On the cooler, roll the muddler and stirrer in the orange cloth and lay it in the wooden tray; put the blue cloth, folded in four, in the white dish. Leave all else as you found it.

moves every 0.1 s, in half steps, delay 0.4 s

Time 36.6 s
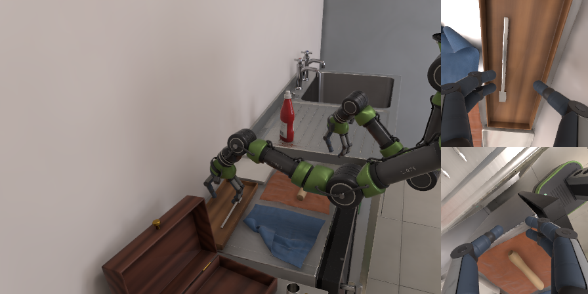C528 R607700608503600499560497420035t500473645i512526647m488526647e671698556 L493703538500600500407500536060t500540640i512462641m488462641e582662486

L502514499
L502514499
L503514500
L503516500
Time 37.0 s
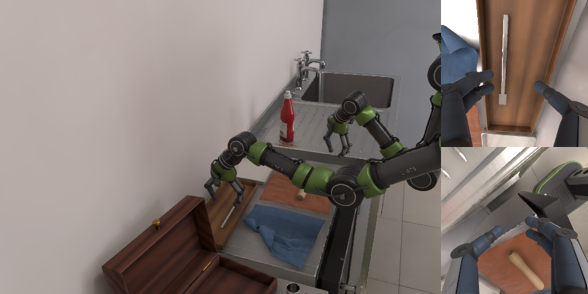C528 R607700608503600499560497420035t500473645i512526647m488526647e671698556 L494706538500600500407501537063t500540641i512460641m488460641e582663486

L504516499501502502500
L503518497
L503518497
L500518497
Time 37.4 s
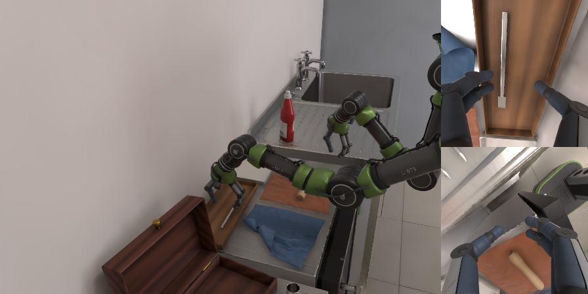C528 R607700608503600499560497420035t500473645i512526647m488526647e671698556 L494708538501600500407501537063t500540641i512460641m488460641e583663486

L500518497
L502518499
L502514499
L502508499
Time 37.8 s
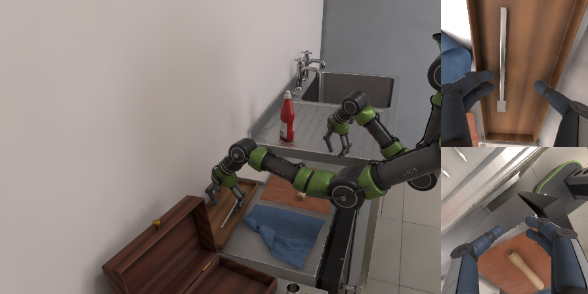C528 R607700608503600499560497420035t500473645i512526647m488526647e671698556 L494712538500600500407500537063t500540641i512460641m488460641e583664485

hold
Lt500501500
hold
hold
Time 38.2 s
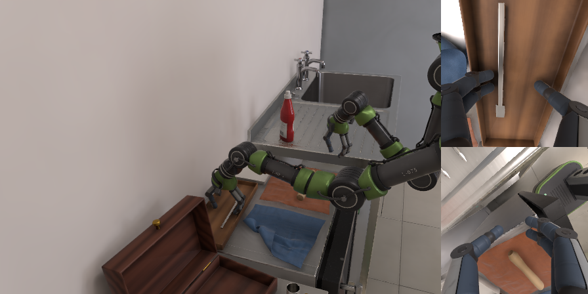C528 R607700608503600499560497420035t500473645i512526647m488526647e671698556 L494715538500600500407500537063t500540640i512460641m488460641e583664485

L503506497t500493489i500509489m500508489
L503508497t500489489i500513489m500512489
L503510497t500489490i500512491m500511491
L502508499t500490496i500510497m500510497
L502508499t500490499i500496501m500511499
L502508499t500498499i500501499m500501499
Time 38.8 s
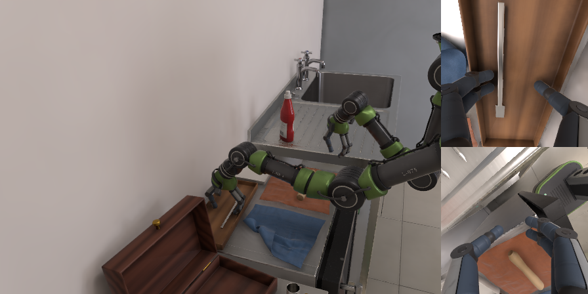C528 R607700608503600499560497420035t500473645i512526647m488526647e671698556 L494715538500600500407500537060t500539639i512462639m488462639e583664485

L502506499t500500499i500501499m500499499
Lt500497498i500508498m500501499
L503502497
L503502497t500495499i500506499m500504500
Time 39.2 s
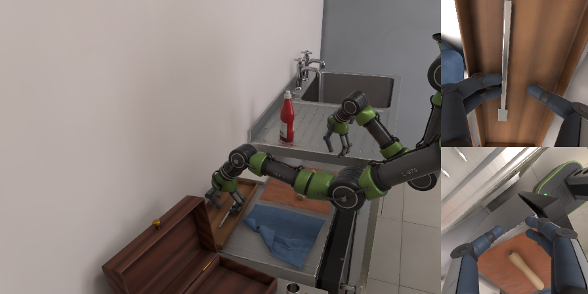C528 R607700608503600499560497420035t500473645i512526647m488526647e671698556 L494717538500600500407500537033t500525629i512474631m488476630e584664485

hold
Lt500496499i500504499m500503499
Lt500496499i500504499m500504499
Lt500496499i500504499m500504499
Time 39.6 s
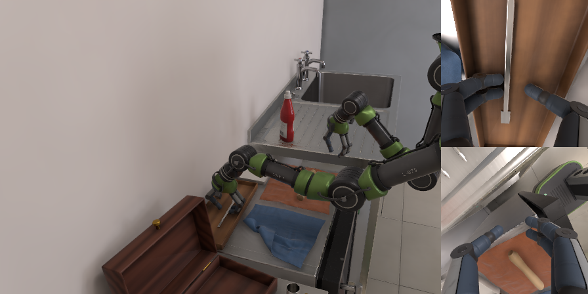C528 R607700608503600499560497420035t500473645i512526647m488526647e671698556 L494718538500600500407500537028t500522628i512477630m488477629e584664485

Lt500496499i500504499m500504499
Lt500496499i500504499m500504499
Lt500496500i500504500m500504500
Lt500505504i500497503m500498503
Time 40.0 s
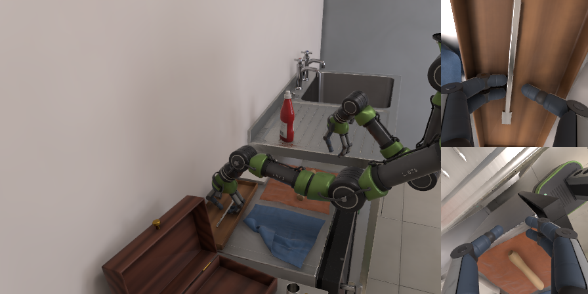C528 R607700608503600499560497420035t500473645i512526647m488526647e671698556 L494718538500600500407500537020t500518627i512482629m488481629e584664485

Lt500506504i500496503m500497503
Li500496502
L500500497t500497502i500504501m500504501
L500498497t500497501i500505500m500505500
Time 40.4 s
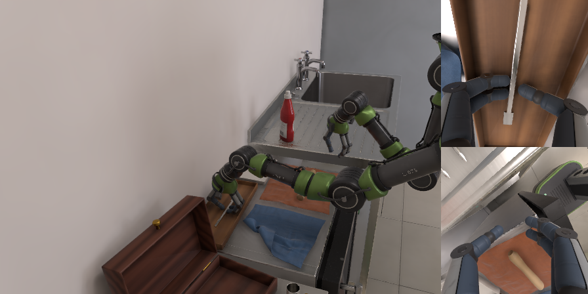C528 R607700608503600499560497420035t500473645i512526647m488526647e671698556 L494718538500600500407500537011t500513626i512486628m488485628e584664485

Lt500496501m500505500
L503498497t500496501i500505500m500506500
Lt500496501i500505500m500505500
Lt500496501i500505500m500506500
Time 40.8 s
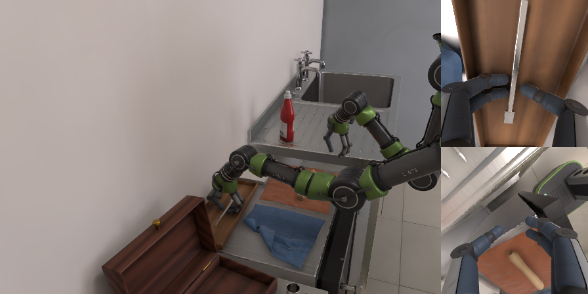C528 R607700608503600499560497420035t500473645i512526647m488526647e671698556 L494718538500600500407500537016t500517628i512483631m488483631e584664485

Lt500501500i500505500m500500499
Lt500496497i500502498m500503497
hold
L502498499i500502498m500503499
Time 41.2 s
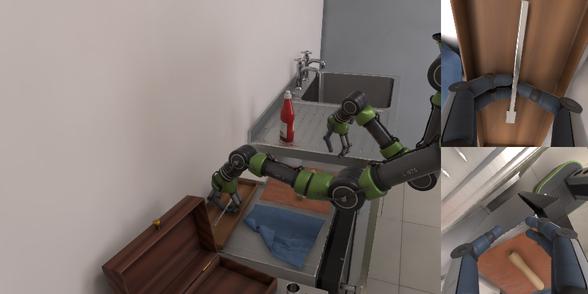C528 R607700608503600499560497420035t500473645i512526647m488526647e671698556 L494717538500600500407500537005t500512630i512489631m488490631e584664485

hold
L502494499
L502492499
L500486497
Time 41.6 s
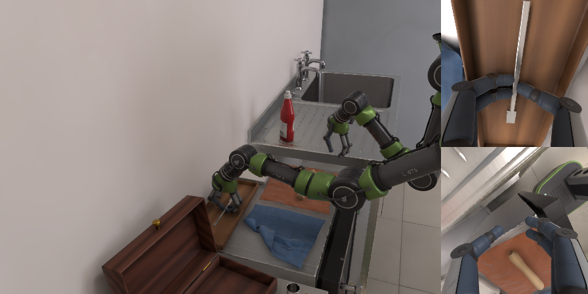C528 R607700608503600499560497420035t500473645i512526647m488526647e671698556 L494717538500600500407500537003t500511629i512491630m488491630e584664485

L500478497
L500470497t500498500m500502499
L502456499t500498499i500502499m500503498
L503446497t500497499i500503499
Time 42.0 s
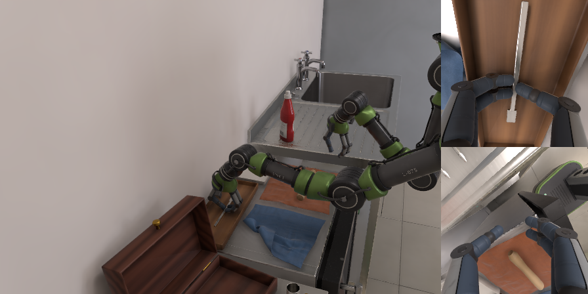C528 R607700608503600499560497420035t500473645i512526647m488526647e671698556 L494717538500600500407500537000t500509628i512492630m488491631e584664485

L502440499t500496498m500504498
L502442499i500503498
L502452499t500495497i500504498m500505498
L503464497t500494496
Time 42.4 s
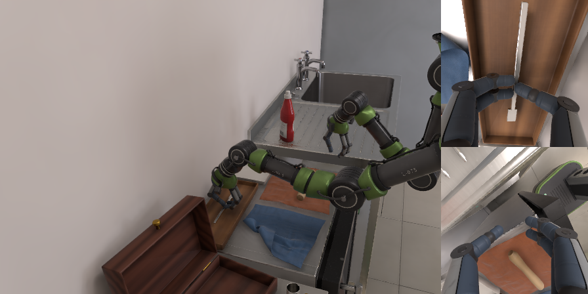C528 R607700608503600499560497420035t500473645i512526647m488526647e671698556 L494712538500600500407500537000t500509628i512492630m488492630e583664485

L503478497t500493496i500505498
Lt500493495m500506497
hold
Lt500491494i500506496m500507496
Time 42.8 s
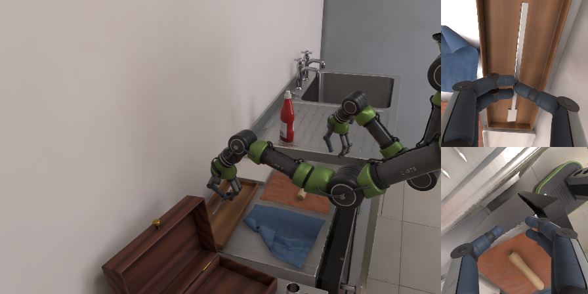C528 R607700608503600499560497420035t500473645i512526647m488526647e671698556 L494703538500600500407500537000t500509629i512492630m488493630e583663486

hold
hold
Rt500504500i500495500m500495500 L529494507500500503500
L561492516501500504500
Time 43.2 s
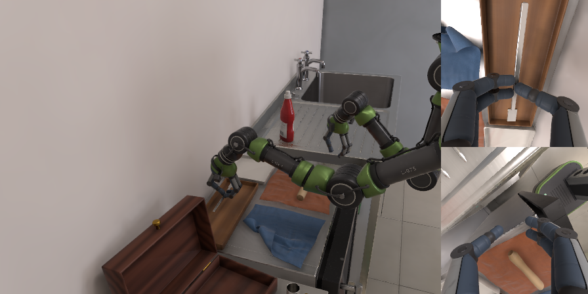C528 R607700608503600499560497420035t500473645i512526647m488526647e671698556 L494701538500600500407500537000t500509628i512492631m488492631e582662486

Rt500504500i500495500m500495500 L600488528502502506500
Rt500504500i500496500m500496500 L626486537504502507500
Rt500504499i500496499m500497499 L644488543503502510500
Rt500502500i500498500m500498500 L653492543505502512500
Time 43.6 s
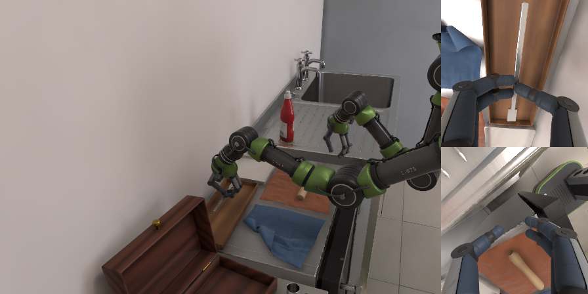C528 R607700608503600499560497420032t500475645i512524647m488524647e671698556 L496701539499600500407499537000t500509628i512492630m488492631e583663486

Rt500503499i500496499m500497499 L655498544505502512500
Rt500500501i500500501m500500501 L654504545505502509500
Rt500502500i500498500m500498500 L654508545505502509500
Rt500499501i500502501m500501501 L653510543503502510500
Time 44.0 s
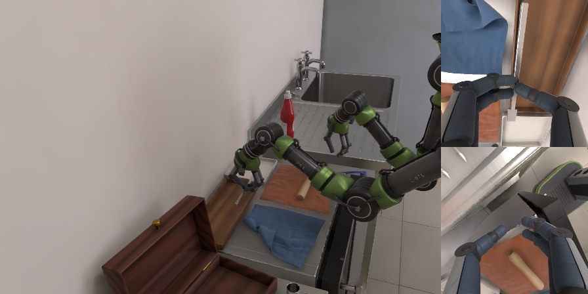C528 R607700608503600499560497420023t500479645i512519647m488520646e671698556 L512699544495600502408495538000t500509628i512492630m488492631e595674486

Ri500501500 L655512544503502510500
Rm500501500 L653514543503504510500
L651520545505504509500
L646528541505502509500
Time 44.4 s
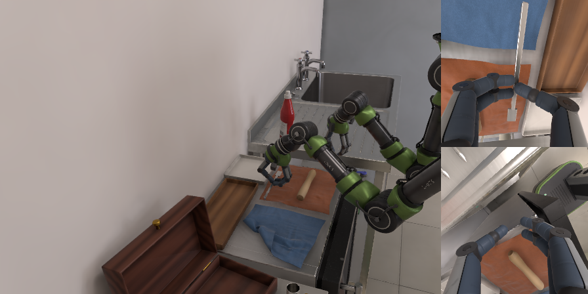C528 R607700608503600499560497420020t500481645i512517647m488518646e671698556 L540700553488599505409487539000t500509628i512492630m488492631e612684484

L632544537505502509500
L612558530504502507500
L581560521502502506500
L549554511
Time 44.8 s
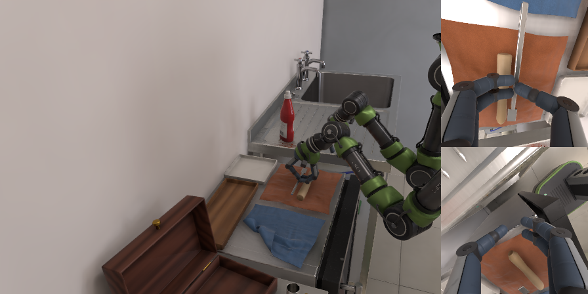C528 R607700608503600499560497420021t500480646i512519647m488519647e671698556 L562702560482598507410481540000t500509628i512492630m488492631e625689481

L524544503t500490493i500507496
L508532501
hold
hold
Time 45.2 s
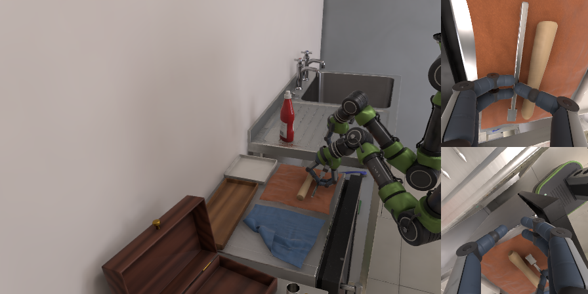C528 R607700608503600499560497420022t500480646i512519647m488519647e671698556 L582712566477597509412476540000t500509628i512492630m488492631e634692477

hold
hold
L502500499t500495497i500504498m500504498
Lt500499500i500501500m500501500
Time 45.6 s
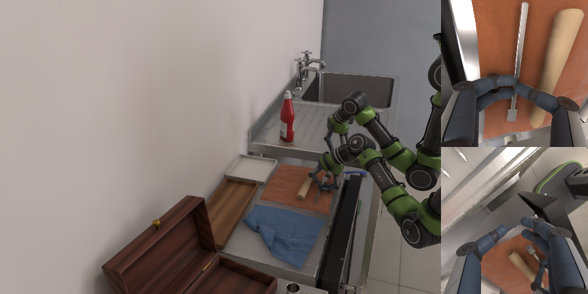C528 R607700608503600499560497420022t500480646i512519647m488519647e671698556 L584717567477597509412475541000t500508628i512492631m488492631e636693475

Lt500502500i500498500m500498500
Lt500503500i500497500m500497500
Lt500505500i500495500m500495500
Lt500507500i500493500m500493500
Lt500505501m500494500
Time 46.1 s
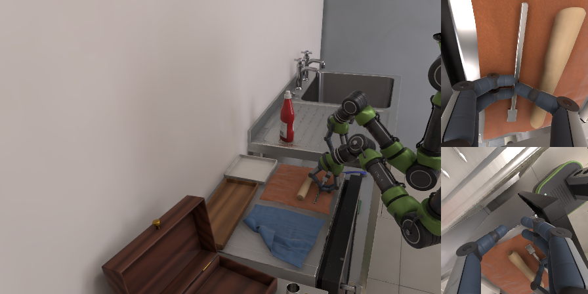C528 R607700608503600499560497420022t500480646i512519647m488519647e671698556 L584717567477597510412476541000t500509629i512492631m488492631e636693475

Lt500504501
hold
hold
hold
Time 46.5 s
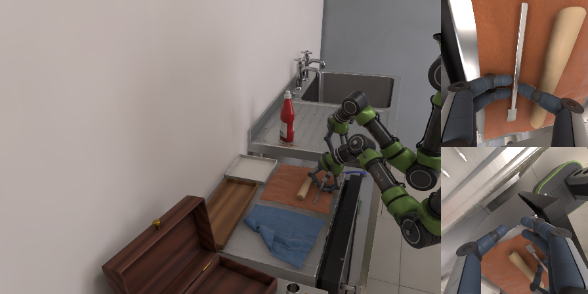C528 R607700608503600499560497420022t500480646i512519647m488519647e671698556 L584717567477597510412476541010t500514629i512487631m488487631e636693475

hold
R501500492501496502500 L502492496
R499502483501490502500 L502480496
R498504470500482503500 L499466490
R498508457500478503500 L499454480499500496500
R496510449500478503500 L495454454495500491500
R495512441501478502500 L492458426493500482500
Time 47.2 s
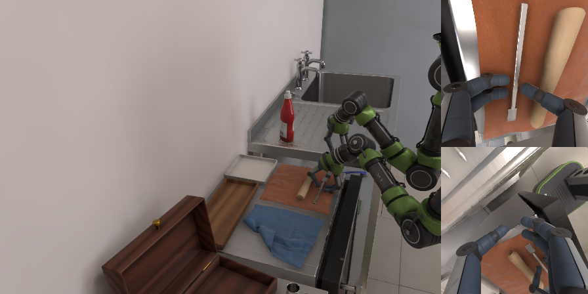C528 R607700608503600499561497421022t500480646i512519647m488519647e671698556 L584717567477597509412476541016t500517630i512484631m488484631e636693475

R493512440501480502500 L488468397489500478500
R493512440500480503500 L485472381489500475500
R495512444500480503500 L485476381489500475500
R497510453500482503500 L489480394491500477500
